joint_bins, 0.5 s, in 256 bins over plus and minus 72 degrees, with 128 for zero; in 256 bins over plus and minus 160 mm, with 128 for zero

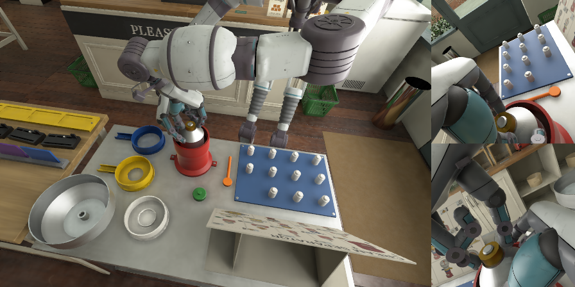R joints 8 42 4 121 -104 42 -145, 573 -236 170, 12 86 -50, 99 -13 1, 49, tips 25 11 153, 24 107 154, 9 54 83. L joints 108 -11 -99 70 103 -115 -158, 577 -227 210, -1 0 -100, 48 -88 0, 20, tips 22 -31 153, 22 -86 155, 9 -56 79. Torso joints 487. Camera 1017 26 712, -60 -22 -77, -37 93 3

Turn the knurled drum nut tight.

128 128 128 128 128 128 128 73 128 129 128 128 126 128 128 129 126 122 134 137 122 145 139 178 44 128 128 128 128 127 128 128 128 131 128
